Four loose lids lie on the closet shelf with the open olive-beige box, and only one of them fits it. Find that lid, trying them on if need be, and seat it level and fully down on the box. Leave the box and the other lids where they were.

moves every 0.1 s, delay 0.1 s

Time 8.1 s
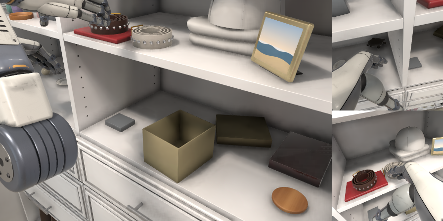C528 R451528398496565576597483519096t515488623i521606624m504606625r487607622l472604602e456554322 L411576438543588479451503413096t515512623i521394624m504394625r487393622l472396602e344543484

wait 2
Ri501500500r500489501l500498501
Ri502500500m501500500r500458494l502476507
Rm502500500r502437467l506446496
Rm502500500r503449447l507439468
Ri501500500r502476456l504462454
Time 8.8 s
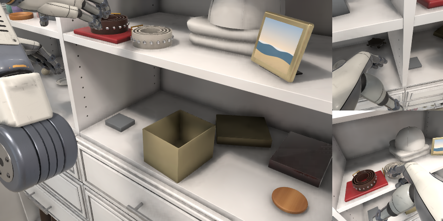C528 R451528398496565576597483519096t515488623i523605624m505606625r488551603l476563606e456554322 L411576438543588479451503413096t515512623i521394624m504394625r487393622l472396602e344543484

Rr501496479l502488463
Rl500500483
Rt500501500i500499500m500499500r500501495l501500494
R504504495500498500500t500505501i500492501m500495500
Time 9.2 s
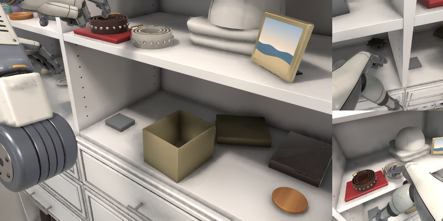C528 R451528398496565576597483519096t515488623i524605624m506606625r490539570l478539561e456554322 L411576438543588479451503413096t515512623i521394624m504394625r487393622l472396602e344543484

R510510488500496500500i500492501
R517517482501495501500t500507501m500495500r500500499
R521521477501495501500m500495500e504547518
R524526472501496502500t500504501i500498500m500498500e495550512
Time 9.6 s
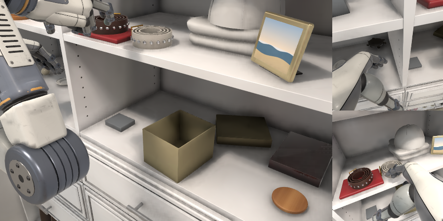C528 R456533392491564576596484525089t515495624i524597625m506601625r490540566l479539559e458570328 L411576438543588479451503413096t515512623i521394624m504394625r487393622l472396602e344543484

R527531467502499502500t500510502i500495501m500496501r500500498l500501499e486550507
R528535465503501503500t500501500i500501500m500498500r500499500l500501500e477549501
R529537464503502502500i500502500r500500501l500500501e469544493
R529536464503503501500t500495499r500500501e463537487
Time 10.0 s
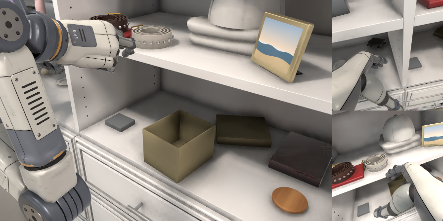C528 R468547378487560579596487526081t515500625i524595626m506597626r490540566l479539559e449591329 L411576438543588479451503413096t515512623i521394624m504394625r487393622l472396602e344543484

R529536464504505501500e458530483
R531535467505506500500e457523482
R535535470505506498500e467518491
R539535475505507498500
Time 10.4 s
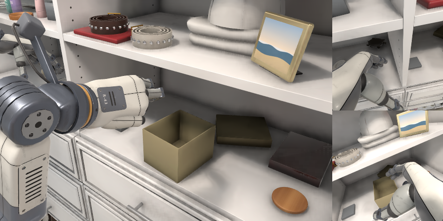C528 R481562362492554584597486518085t515496625i524597626m506597625r490540566l479539560e432602323 L411576438543588479451503413096t515512623i521394624m504394625r487393622l472396602e344543484

R543534483505508498500
R546533492504507498500
R548532499503507497500
R548530507502507498500
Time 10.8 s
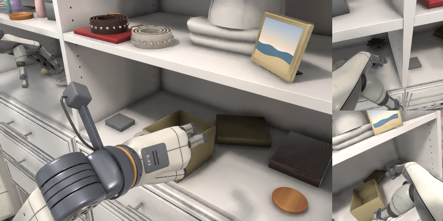C528 R501577356502549587598482508085t515496625i524597626m506597625r490540566l479539560e431606328 L411576438543588479451503413096t515512623i521394624m504394625r487393622l472396602e344543484

R548528515501506498500
R547525522499505498500
R546524527498505499500
R545522531496505499500e521496519
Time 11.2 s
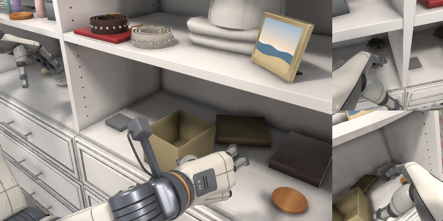C528 R518589361509548587598480501085t515496625i524597626m506597625r490540566l479539560e435606332 L411576438543588479451503413096t515512623i521394624m504394625r487393622l472396602e344543484

R543519535494505498500e522494521
R543516539493505497500e523491521
R542513541491505496500e524488521
R541510544489505495500e525482516
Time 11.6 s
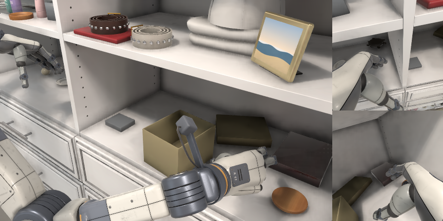C528 R539600377516555582597478496085t515496625i524597626m506597625r490540566l479539560e447602342 L411576438543588479451503413096t515512623i521394624m504394625r487393622l472396602e344543484

R540506545486505494500e526475512
R541502542484506492500e527473520
R542496539483508490500e527474535
R538491541484509491500e524472542
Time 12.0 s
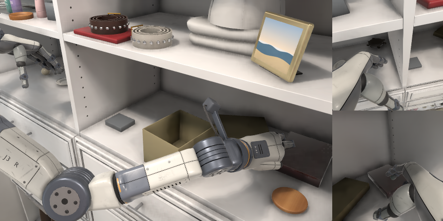C528 R555605392525568569595470496085t515496625i524597626m506597625r490540566l479539560e455594347 L411576438543588479451503413096t515512623i521394624m504394625r487393622l472396602e344543484

R530487547488510495500e520468544
R516488549495510501500e514471539
R499494550503507508500e507480531
R487501547507505512500e503488522
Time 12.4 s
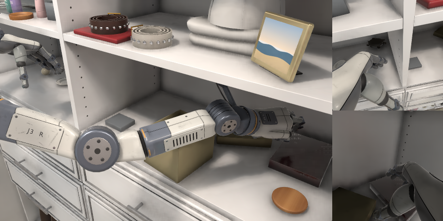C528 R567603413536577552593465489085t515496625i524597626m506597625r490540566l479539560e464580368 L411576438543588479451503413096t515512623i521394624m504394625r487393622l472396602e344543484

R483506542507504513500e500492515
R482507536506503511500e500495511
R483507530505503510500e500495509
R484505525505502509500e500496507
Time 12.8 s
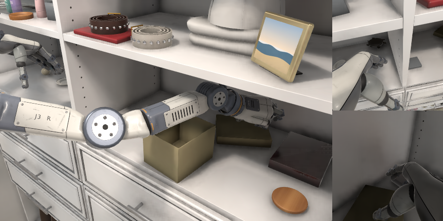C528 R559606431525577558597483481085t515496625i524597626m506597625r490540566l479539560e464578374 L411576438543588479451503413096t515512623i521394624m504394625r487393622l472396602e344542484

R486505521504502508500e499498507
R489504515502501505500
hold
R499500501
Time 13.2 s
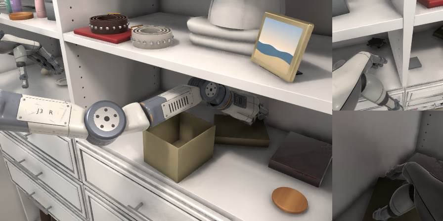C528 R553608439520577561597493478085t515496625i524597626m506597625r490540566l479539560e464578376 L411576438543588479451503413096t515512623i521394624m504394625r487393622l472396602e344543484

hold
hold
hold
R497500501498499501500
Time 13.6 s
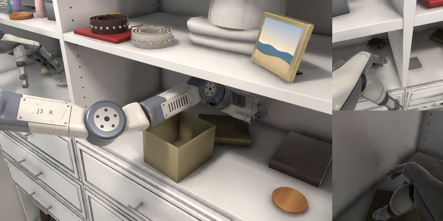C528 R553608439519577561597493478085t515496625i524597626m506597625r490540566l479539560e464578376 L411576438543588479451503413096t515512623i521394624m504394625r487393622l472396602e344543484

R491501501494497502500
R486503502491496502500
R484505502489496502500
R485506502489495503500
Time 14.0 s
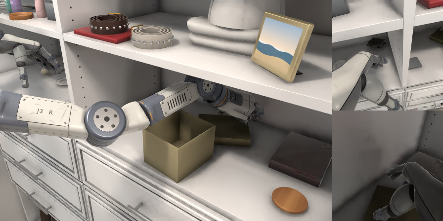C528 R549609439515583554598494482085t515496625i524597626m506597625r490540566l479539560e464578375 L411576438543588479451503413096t515512623i521394624m504394625r487393622l472396602e344543484

R488507501490495503500
R493506502492496502500
R497505501
R499504500
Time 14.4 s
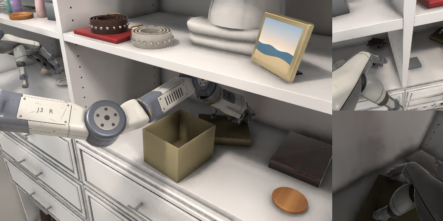C528 R545611439510590543599495489085t515496625i524597626m506597625r490540566l479539560e464577376 L411576438543588479451503413096t515512623i521394624m504394625r487393622l472396602e344543484

R500504500
R500504500
R500504500
R500504500t499501500
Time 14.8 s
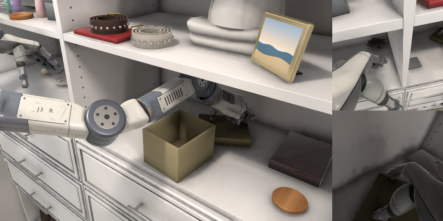C528 R544613439509590543599495489086t516496625i524597626m506597625r490540566l479539560e464578376 L411576438543588479451503413096t515512623i521394624m504394625r487393622l472396602e344543484

Rt499503500i500499500m500498500l500500499
R500503500t500508501i500497500m500496500r500500497l500500498
Rt500508501i500496500l501500497
Rm500498500r500500497
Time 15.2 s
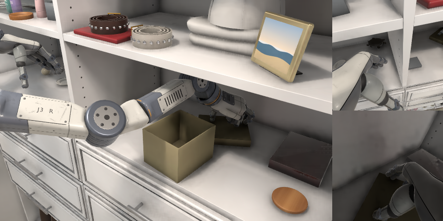C528 R544613439509590543599495489080t516499625i524595626m506595625r490540565l478539559e464578376 L411576438543588479451503413096t515512623i521394624m504394625r487393622l472396602e344543484

Rt499502500i500500501r500500497l501501497
Rt499499500i500502500m500501500
R497502504499497501500t499498500m500502501r500501498l500501499
R491502510497492503500t499497499m500502500r500501500
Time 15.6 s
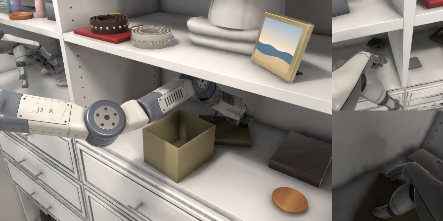C528 R544613440508590543599496491078t516501625i524595626m507595625r490540561l479540555e464578376 L411576438543588479451503413096t515512623i521394624m504394625r487393622l472396602e344543484

R484502516496487504500r500501501l500500501
R479503518497484502500t499496499i500502500m500501500r500500505l500499504
R500500500500500500500
Rm499499501r500499503
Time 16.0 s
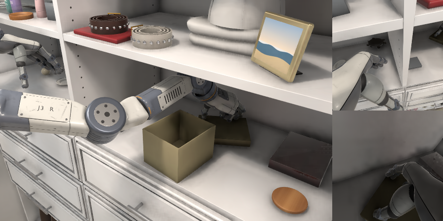C528 R538613445499592540600498506084t515498624i524596626m507598625r490541564l479539558e464577378 L411576438543588479451503413096t515512623i521394624m504394625r487393622l472396602e344543484

Rr500500501
hold
hold
hold
R499496499500502500500
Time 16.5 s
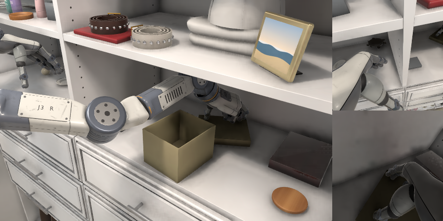C528 R540613443502591541600498500086t515496624i524597626m506597626r490540566l479539559e464577378 L411576438543588479451503413096t515512623i521394624m504394625r487393622l472396602e344543484

R498491498500505499500
R497490495500508498500
R496494494500510498500e502500490
R497498496500508499500
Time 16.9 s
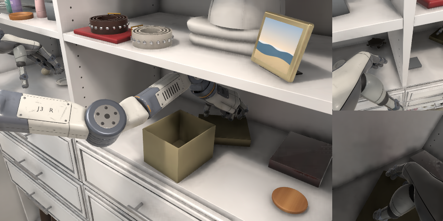C528 R539610441509591540599495489085t515496624i524597626m506597626r490540566l479539559e465577374 L411576438543588479451503413096t515512623i521394624m504394625r487393622l472396602e344543484

hold
hold
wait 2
Rt500496500i500505498m500502499r500500501
Rt499485496i499517493m500512496r499501515l501499507
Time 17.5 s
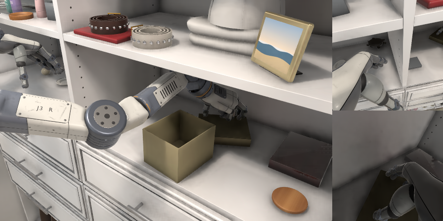C528 R539610441510591540599495486086t515496624i524597626m506597626r490540566l479539559e465577374 L411576438543588479451503413096t515512623i521394624m504394625r487393622l472396602e344543484

Rt499476490i498522489m499519492r497523541l499505528
Rt501475486i498527484m498527486r496564545l494539545
Rt499482487i498518487r496588521l489578523
Rt500490491m499513492r500568498l491576499
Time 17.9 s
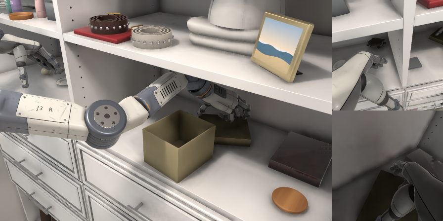C528 R539610441510591540599495486096t515471614i522624612m505620615r487579615l472556601e465577374 L411576438543588479451503413096t515512623i521394624m504394625r487393622l472396602e344543484

Rt500495495m500507495l499549478
Rt501498497r502509494l501515487
Ri503496505m500496506r498495505l496500500
Ri505503499m500496506r497499503l493501498
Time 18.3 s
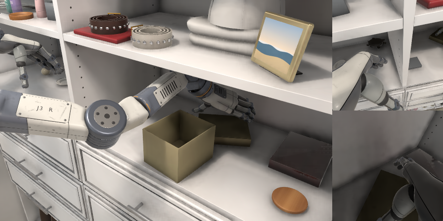C528 R539610441510591540599495486096t515464607i521629607m504630609r487629606l469622587e465577374 L411576438543588479451503413096t515512623i521394624m504394625r487393622l472396602e344543484

Ri504504498m500496506
Ri502507495m500500503r498504499
Rm500502501r499504498
Ri500504497m500503500r499504498
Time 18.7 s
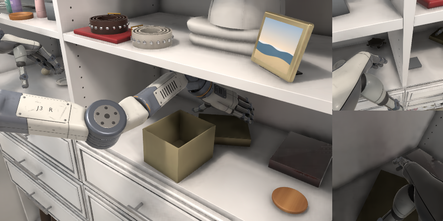C528 R539610441510591540599495486096t515463606i525634605m504627616r484630608l462623585e465577374 L411576438543588479451503413096t515512623i521394624m504394625r487393622l472396602e344543484

Ri500503497m500504499r500504498
Ri500503498m500504499r500504498
Rm500504499r500504498
Ri500501499m500504499r500504498
Ri501502498m500504499r500504498
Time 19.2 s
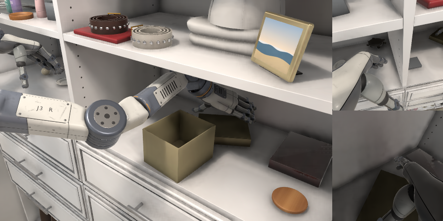C528 R539610441510591540599495486096t515463606i526638602m504634614r484638604l462623585e465577374 L411576438543588479451503413096t515512623i521394624m504394625r487393622l472396602e344543484

Rm500504499r499504497
Rm500504499r499503497
R500501500499500500500i500499501m500501500l500499501
R499506501495500501500i500499501m500501499r500501499
R498510502491500502500m500502499l500499501e500491512
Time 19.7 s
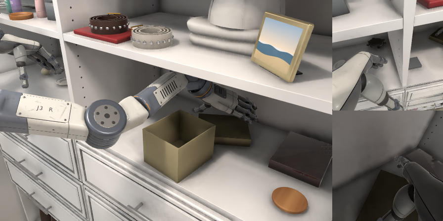C528 R539610441510592539599495486096t515463606i526640601m504638613r483641601l462623585e465577374 L411576438543588479451503413096t515512623i521394624m504394625r487393622l472396602e344543484

R498512503490500502500m500502499l500499501e500489515
R499512502490500502500e499489517
R499513502492500502500m500501499e498492517
R500513501495501501500l500500501e498496514
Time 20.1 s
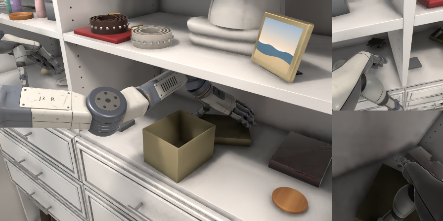C528 R538616441507597524599496487096t515463606i526639601m504640612r483642601l462621586e464572382 L411576438543588479451503413096t515512623i521394624m504394625r487393622l472396602e344543484

R500512501497500501500m500501500e497498509
R500509500e499499504
R500505500l500501498
Rm500502499
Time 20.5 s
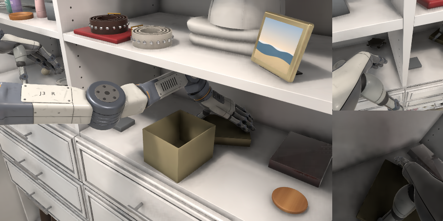C528 R538620441506597522599497487096t515463606i526639601m504641612r483642601l462622587e464571384 L411576437543588479451503413096t515512623i521394624m504394625r487393622l472396602e344543484

hold
Rl500500501
Ri499499502m500495504r501496504l501499502
Rm500495504
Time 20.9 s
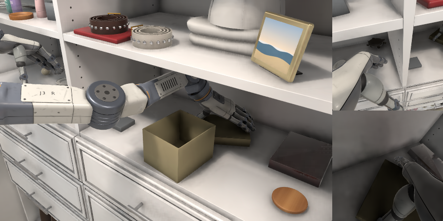C528 R538620441505597522599498487096t515463606i526639601m504643611r483642601l462623585e464571385 L411576438543588479451503413096t515512623i521394624m504394625r487393622l472396602e344543484

Rm500495504r501496504l501499502
Ri499497503m500495503r501496504
Ri499496504m500495504r501496504
Rm500495503l500501498
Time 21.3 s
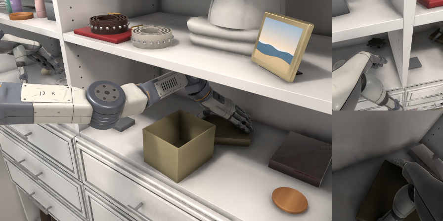C528 R538620441506597522599497487096t515463606i525637605m504637616r484637605l463622588e463571385 L411576438543588479451503413096t515512623i521394624m504394625r487393622l472396602e344543484

Ri500496503m500495503r500497502l500501498
Ri500497503r500498501
Ri500497502r500499500l499501499
hold
hold
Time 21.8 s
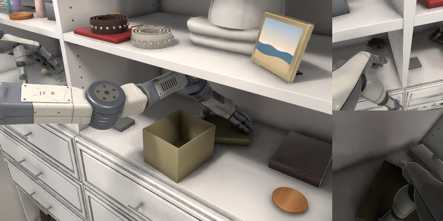C528 R538619441506597522599497487096t516463605i525632608m504635617r484636606l463621588e464571384 L411576438543588479451503413096t515512623i521394624m504394625r487393622l472396602e344543484

R496503503500497500500i500498502m501500500l500501498
R489503508500491499500r500498502
R483503512500487499500
R480503513500485500500i499498502m499499501l499501499
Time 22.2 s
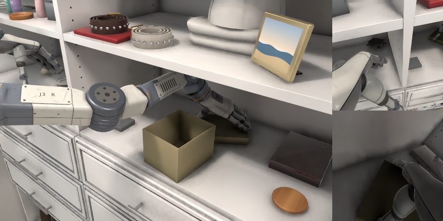C528 R535620444504597522600496495096t516463605i525632609m505636616r484636606l463621589e464573381 L411576438543588479451503413096t515512623i521394624m504394625r487393622l472396602e344543484

R479503514500483500500i499497502m499498501l499501499
R478503514500483500500i499499501m498497502
R477503514500483500500
R476503514500483500500
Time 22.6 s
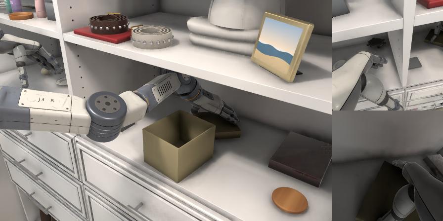C528 R526620449499597523598496519096t515463606i524632609m503635616r484636606l463621588e465575376 L411576437543588479451503413096t515512623i521394624m504394625r487393622l472396602e344543484

R476504514500483500500i501502498m502499500l500501498
R476504513499483500500i502502498m503499500
R476504511499483501500i503502499m504499501
R476504511500483500500l500501499
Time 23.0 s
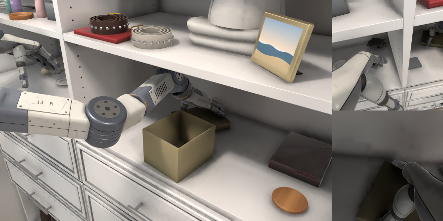C528 R517620455494598521590496543096t516463606i525632609m505635616r484636606l463621589e465576374 L411576437543588479451503413096t515512623i521394624m504394625r487393622l472396602e344543484

R476504510500483500500i501502498m502498502
R477504508500484500500i499499501m499497502
R479504506500485500500
R483503504500487499500
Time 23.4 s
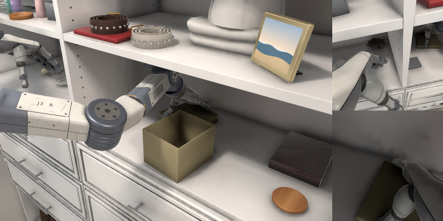C528 R507620459488598519578497563096t516463606i526634608m505635617r484636606l463622588e465576372 L411576438543588479451503413096t515512623i521394624m504394625r487393622l472396602e344543484

R488503502501491499500
R494503501
Ri499502498m499500499l499501499
hold
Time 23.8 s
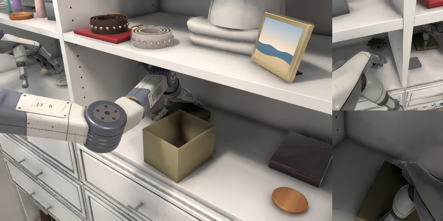C528 R503620459486597518571497571096t516463605i525633608m505635617r484635607l463622587e465576371 L411576438543588479451503413096t515512623i521394624m504394625r487393622l472396602e344543484

Rm498500499
R496503496m499500500l500501498
R489503489500499500500r500498502
R481503480m501500501
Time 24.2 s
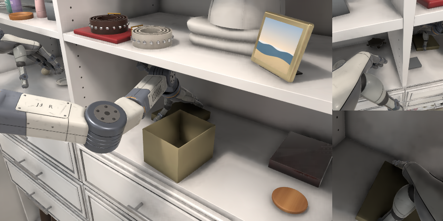C528 R502620459486597518570497571096t515463606i524633608m503635616r484635607l463622587e466577369 L411576438543588479451503413096t515512623i521394624m504394625r487393622l472396602e344543484

R475503473500499500500
R471503470500499500500
R470503469499499500500
R469503469
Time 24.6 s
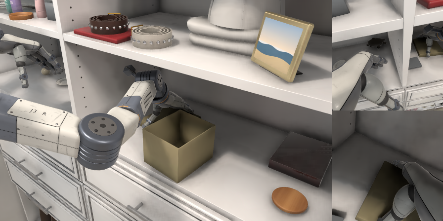C528 R491620447486598518569497572096t515463606i524633608m504635617r484635607l463621588e466575353 L411576438543588479451503413096t515512623i521394624m504394625r487393622l472396602e344543484

R469503469
R469503468
R469503468
R469503469499500501500
